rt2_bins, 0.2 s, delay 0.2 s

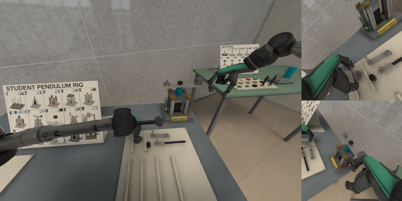R 636 -249 973, -13 14 -98, 73 69 0, 38, tips 15 20 124, 24 73 126, 6 73 125, -9 40 66, -22 39 59. L 485 112 816, -1 0 -100, -99 -17 1, 47, tips 15 -16 125, 24 -78 125, 6 -78 125, -10 -40 66, -21 -39 60. Base. Head 6 21. Camera 202 10 1210, 82 10 -57, 10 -99 -3

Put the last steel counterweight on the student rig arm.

0 128 128 128 128 128 128 155 128 128 128 128 128 128 128 128 128 128 128 128 128 128 128 129 127 118 128 128 128 130 128 128 128 128 128 128 128 128 128 128 128 128 128 128 128 128 128 128 128 128
